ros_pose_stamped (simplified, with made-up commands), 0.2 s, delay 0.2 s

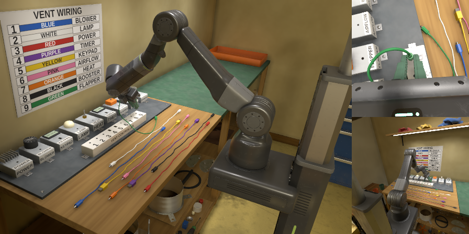R 652 -158 99, -9 -57 -82, -99 16 0, 12. Base. Camera -54 988 695, 35 -83 -43, -90 -42 7
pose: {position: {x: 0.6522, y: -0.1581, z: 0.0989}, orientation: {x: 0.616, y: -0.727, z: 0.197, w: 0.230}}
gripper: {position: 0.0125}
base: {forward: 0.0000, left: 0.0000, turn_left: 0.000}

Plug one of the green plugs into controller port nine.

pose: {position: {x: 0.6517, y: -0.1586, z: 0.0917}, orientation: {x: 0.616, y: -0.726, z: 0.197, w: 0.235}}
gripper: {position: 0.0003}
base: {forward: 0.0001, left: 0.0000, turn_left: 0.000}
